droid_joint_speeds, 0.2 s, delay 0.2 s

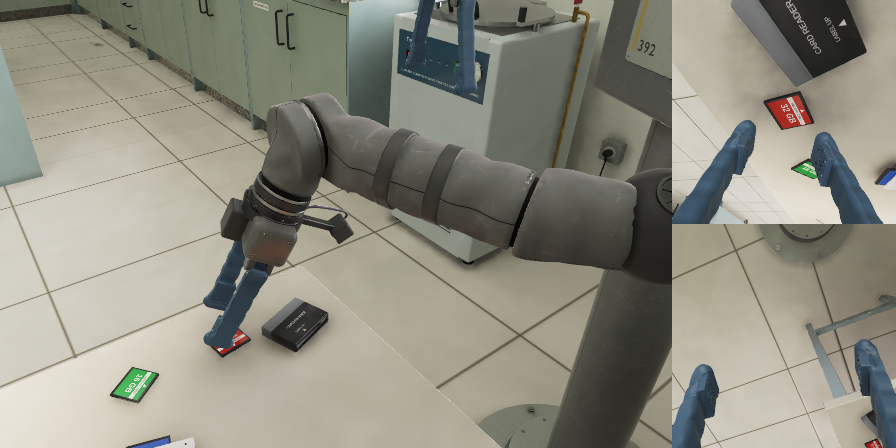R joints 99 37 -78 121 -119 126 -149, 399 -115 242, 0 0 -100, -18 98 0, 124. L joints 67 18 -65 66 71 -90 69, 757 128 42, 47 0 -89, 1 100 0, 53. Camera 726 647 492, -18 -82 -54, -98 22 -1

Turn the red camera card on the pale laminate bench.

[0.00, 0.00, 0.00, 0.00, 0.00, 0.00, 0.00, 0.00, -0.18, 0.14, -0.07, 0.30, -0.46, 0.30, 0.16, 0.58]
